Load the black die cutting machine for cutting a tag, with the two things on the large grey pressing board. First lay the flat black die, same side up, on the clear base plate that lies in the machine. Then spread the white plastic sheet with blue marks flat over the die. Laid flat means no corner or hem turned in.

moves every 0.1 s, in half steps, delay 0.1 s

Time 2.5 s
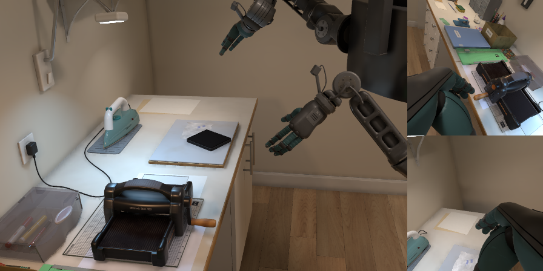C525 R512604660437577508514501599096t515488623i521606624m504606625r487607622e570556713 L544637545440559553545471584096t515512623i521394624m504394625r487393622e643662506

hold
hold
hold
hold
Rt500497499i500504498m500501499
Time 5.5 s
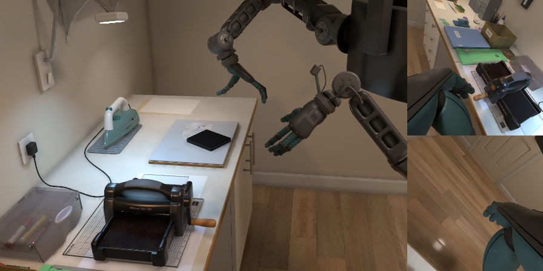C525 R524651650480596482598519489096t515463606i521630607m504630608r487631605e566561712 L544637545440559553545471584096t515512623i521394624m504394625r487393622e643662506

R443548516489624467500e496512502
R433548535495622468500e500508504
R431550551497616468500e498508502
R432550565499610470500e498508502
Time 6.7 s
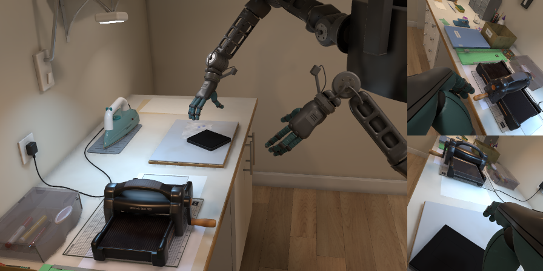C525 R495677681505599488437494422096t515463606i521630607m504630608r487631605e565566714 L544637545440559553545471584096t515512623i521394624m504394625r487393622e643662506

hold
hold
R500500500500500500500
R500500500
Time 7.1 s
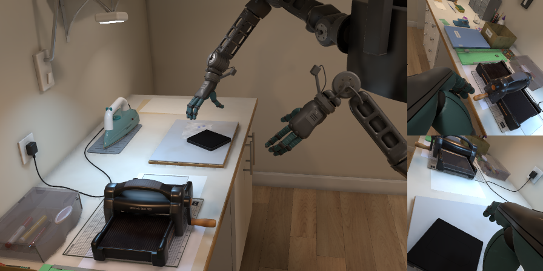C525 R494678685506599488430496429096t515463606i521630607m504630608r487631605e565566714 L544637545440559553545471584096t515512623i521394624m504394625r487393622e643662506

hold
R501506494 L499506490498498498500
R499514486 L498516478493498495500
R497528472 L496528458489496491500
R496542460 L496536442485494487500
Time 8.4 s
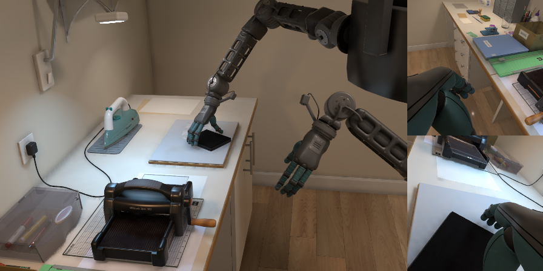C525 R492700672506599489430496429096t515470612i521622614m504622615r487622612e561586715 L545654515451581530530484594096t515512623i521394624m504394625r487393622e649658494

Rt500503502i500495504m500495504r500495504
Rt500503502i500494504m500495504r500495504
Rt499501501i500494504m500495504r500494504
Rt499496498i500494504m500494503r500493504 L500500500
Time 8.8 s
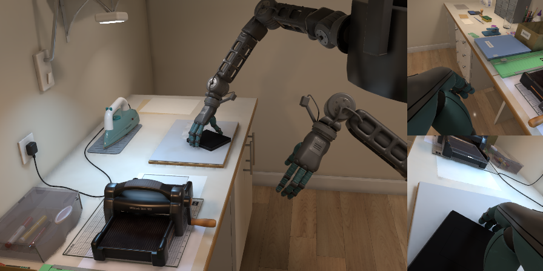C525 R492700672506599489429496429096t516473614i521616618m504617620r488617616e561587715 L545654515450582529530484594096t515512623i521394624m504394625r487393622e649657493

Ri500494503m500493503r500493503
Ri500493504m500493503r500494503
Ri500493503r500495502
Ri500497502m500494503r500496501
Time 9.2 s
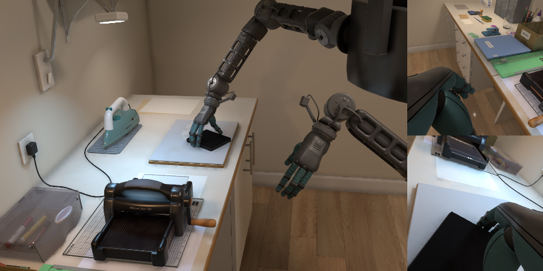C525 R492699672505599489430496429096t515469612i521608623m504612623r488608621e561587715 L545654514450582529530484594096t515512623i521394624m504394625r487393622e649657493

Ri500501499m500493502r500495500
Rr500495500
Rm499493501r500495500
Rr500501500
hold
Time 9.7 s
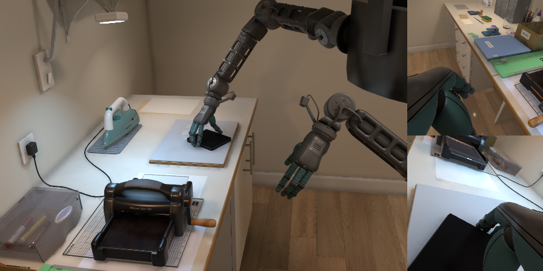C525 R491699672505599488430495429096t515468612i521606624m504610624r488602621e561587715 L545654515450582529530484594096t515512623i521394624m504394625r487393622e649657493

Rm500495502
hold
Rt500501500i500501500m499500500r500499500
Rt500506503i500494502m499498500
Rr500498500
hold
Rm500496501r500497501
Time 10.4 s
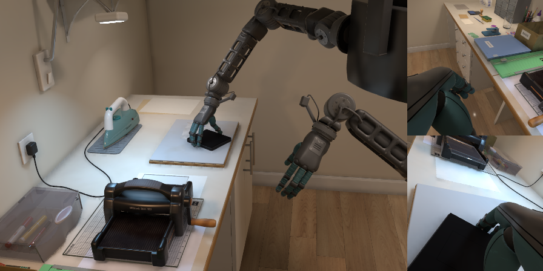C525 R492699672505599488430495429096t516471613i521606624m504610623r488604621e561587715 L545654515450582529530484594096t515512623i521394624m504394625r487393622e649657493

Rt498502501
hold
Rr500497501
hold
Rt497500500
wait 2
R506504503t499501500i500497501m500499500r500499500
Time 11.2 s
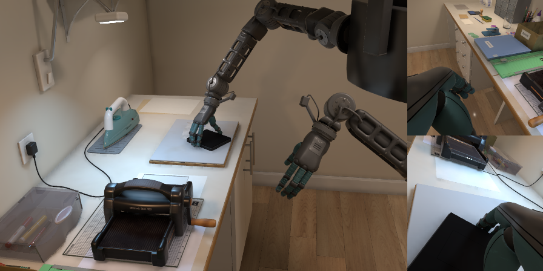C525 R492699672505599489429495429096t515472614i521606624m504610623r487604622e561587715 L545654515450582529530484594096t515512623i521394624m504394625r487393622e649657493

R507502507t501500500i500501500m500501500r500501500
Rt501498498i500503498m500503498r500503500
Rt501495497i500507497m500505497r500505499
R502500502t500498498i500503498m499500500r500497500
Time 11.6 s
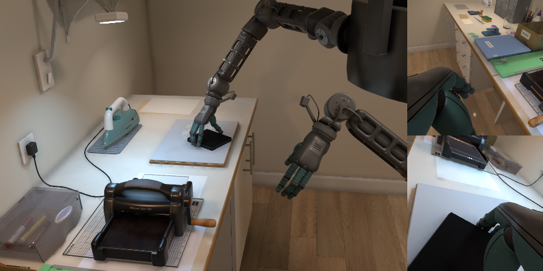C525 R492699673506599489429496429096t516470612i521608623m504612622r487607621e561586715 L545654515450582529530484594096t515512623i521394624m504394625r487393622e649657493

Rt499500500i500497502m500496503
Rt499500500i500495502r500496501
Ri500498501m500495503r500493501
Rt500499499m500494502
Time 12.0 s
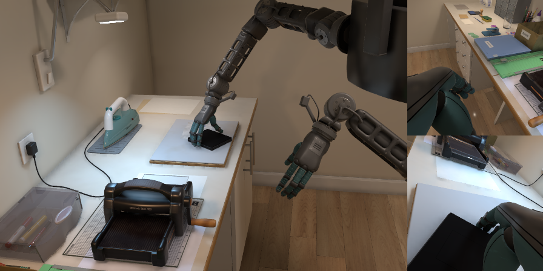C525 R492699673506599489430496429096t515468611i521607623m504611624r487604621e561586715 L545654515450582529530484594096t515512623i521394624m504394625r487393622e649657493

Rm500493501r500499500
Rm500493501r500503500
Rr500503500
Rm500496501
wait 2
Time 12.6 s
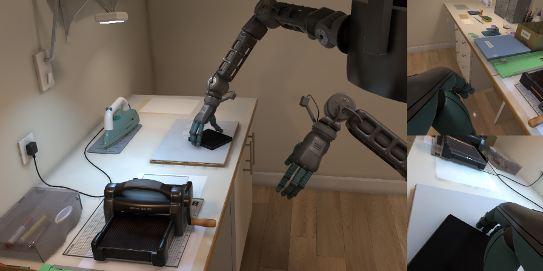C525 R492699673505599489430496429096t515467610i521608623m505607624r487603622e561586715 L545654515450582529530484594096t515512623i521394624m504394625r487393622e649657493

Rm499501500
Rt500507504i500495501m499499500r500499500
Rt500506504i500496502
hold
Rm500498501
Rt499502501i500497501
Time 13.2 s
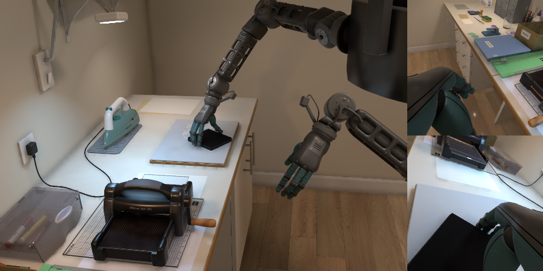C525 R492699673506599489430496429096t516470612i521606624m504608624r487603622e561586715 L545654515450582529530484594096t515512623i521394624m504394625r487393622e649657493

Rt499502501i500496501m500497501r500499500
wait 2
Rt499504503i500497501m500496501
Rr500499500
Rt500504503
hold
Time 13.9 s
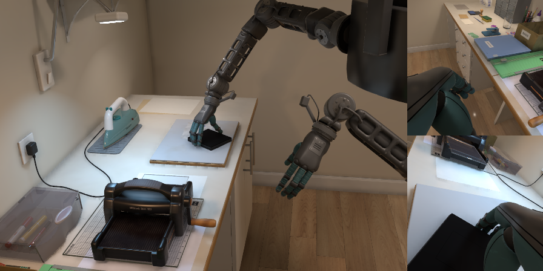C525 R492699673505599489429496429096t515470613i521604625m504607625r487602622e561586715 L545654515450582529530484594096t515512623i521394624m504394625r487393622e649657493

Rt500504502i500496501m500496501
Ri500495502r500498501
hold
hold
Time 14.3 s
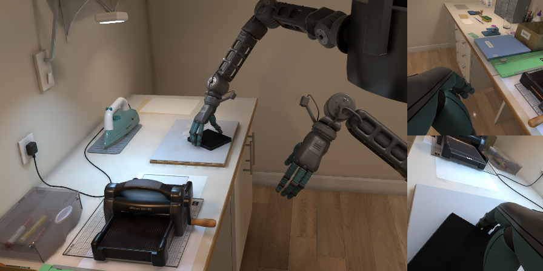C525 R492699673505599489430496429096t516473614i521606624m505606625r487603622e561586715 L545654515450582529530484594096t515512623i521394624m504394625r487393622e649657493

Rt498501501i500493503r500498500
hold
R502500500500500500500
hold
Rm500499500r501497501
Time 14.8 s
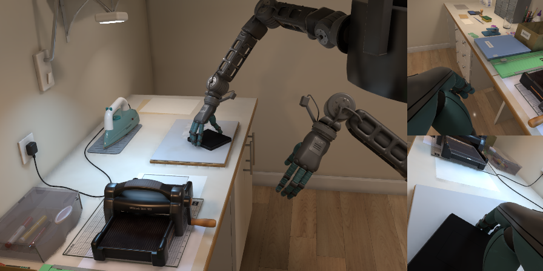C525 R492699673505599488429495429096t516472614i521605624m504605625r487603621e561586715 L545654515450582529530484594096t515512623i521394624m504394625r487393622e649657493

R500502500
R500500500
hold
Rm500499501r500499500
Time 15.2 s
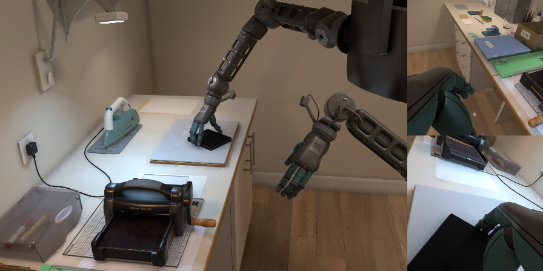C525 R492699673505599488429495429096t515471614i521604625m505604625r488602622e561586715 L545654515450582529530484594096t515512623i521394624m504394625r487393622e649657493

hold
Rt500502501i499496501m500499500
Rt500501501i500499501m500500499
Rt500499500i500501500m500501500r500501500
Rt500497498i500503499m500504500r500502500
Rt500497497i500505498m500506499r500504499
Rt500495494i500517490m500520488r500518490
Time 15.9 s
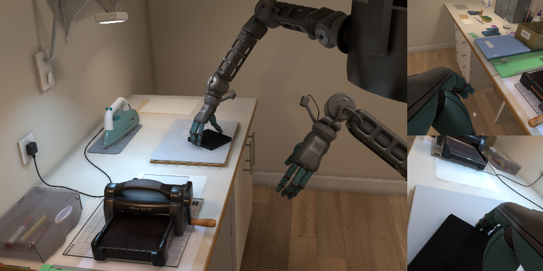C525 R492699673505599489429496429096t515469613i521606624m505604626r488603622e561586715 L545654515450582529530484594096t515512623i521394624m504394625r487393622e649657493

Ri500513491m500516489r500517491
Rt500500499i500514490m500510492
Rt500503503i500505495m500505497r500508495
Rt500505504i500504496
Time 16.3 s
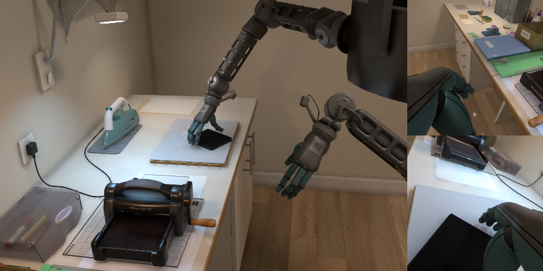C525 R492699673505599489429496429096t515464607i521618618m504621615r488619614e561586715 L545654515450582529530484594096t515512623i521394624m504394625r487393622e649657493

Rt500503503
R504502502
R509504505
R509504505
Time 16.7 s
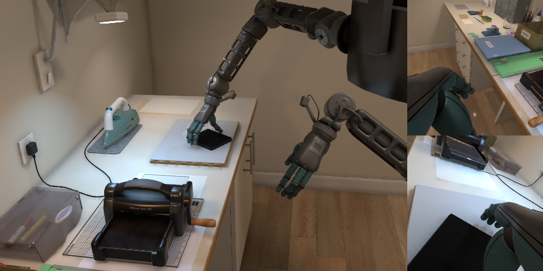C525 R492699673505599489429496429096t515469611i521623612m504625614r488625610e561586715 L545654515450582529530484594096t515512623i521394624m504394625r487393622e649657493

R507502505
hold
hold
hold
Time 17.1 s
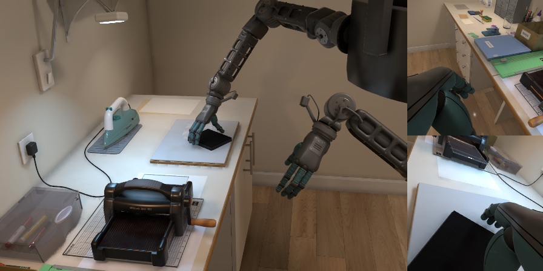C525 R494699674505599489429496429096t515469612i521623612m504625614r488625610e561585716 L545654515450582529530484594096t515512623i521394624m504394625r487393622e649657493

Rt500505503i500496503m500494504r500494504
R500500502
Ri500496503m500494504r500495504
Ri500496503m500495503r500496503
Rt500501501i500496503m500495503r500496503
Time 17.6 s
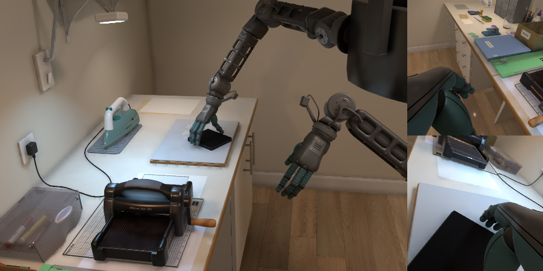C525 R494699674505599489429496429096t515473614i521620615m504619618r488619614e561585716 L545654515450582529530484594096t515512623i521394624m504394625r487393622e649657493

Rt500502501i500496503m500495503r500495503
Rt500503502i500496503m500495503r500495503
Rt500504503i500495503m500496503r500495503
Rt500504503i500495503m500496503r500496503
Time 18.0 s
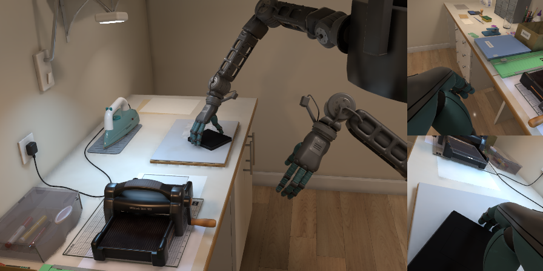C525 R494699674505599489429496429096t515476616i521615619m504613622r488614617e561585716 L545654515450582529530484594096t515512623i521394624m504394625r487393622e649657493

Ri500495503m500495503r500496503
Ri500498501m500498500r500495502
Rt500515505i500493502m500496500
Rt500527506i499486503m500492500r500495501
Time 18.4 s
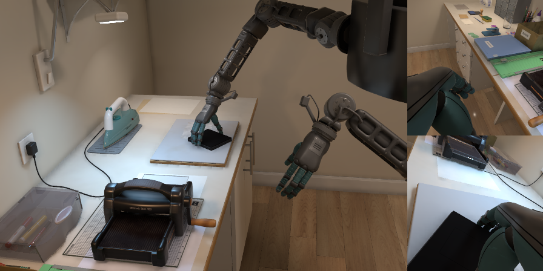C525 R493699674505599488430495429096t515478618i521612621m504610624r488610621e561585716 L545654515450582529530484594096t515512623i521394624m504394625r487393622e649657493

Rt500531506i499483504m500490501
Rt499529506r500494502
R500500498t498526505i500481505m500488502r501493502
R500500498500500500500t497526505
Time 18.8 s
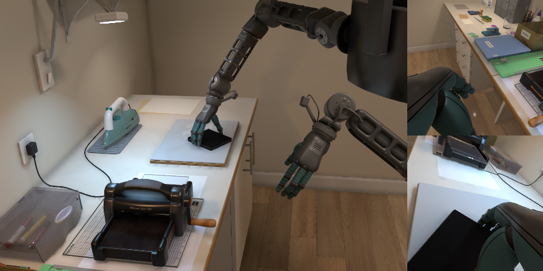C525 R494699674505599489430496429096t517482620i521612620m504611623r487611620e561585715 L545654515450582529530484594096t515512623i521394624m504394625r487393622e649657493

Rr501492502
hold
hold
Rt496526505r501493502
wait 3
Rt495526505m501488502
hold
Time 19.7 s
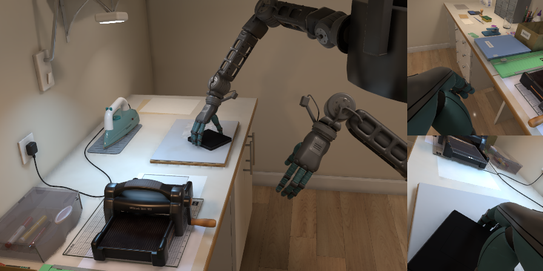C525 R494699674506599489429496429096t516481620i521612620m504611623r487610620e561585715 L545654515450582529530484594096t515512623i521394624m504394625r487393622e649657493

hold
hold
R500488500
R498470498t496525505r501492502
